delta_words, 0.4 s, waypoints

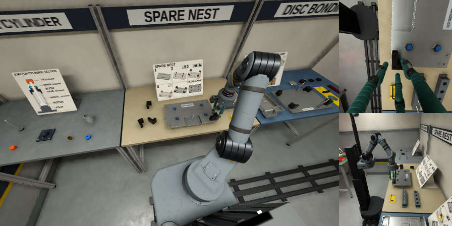R 338 681 527, 0 100 0, -81 0 58, 45. Base. Head -17 52. Camera 785, 0 78 62, 100 0 0

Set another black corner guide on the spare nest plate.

R left 27 up 38 near 1 ccw 4 B500500500
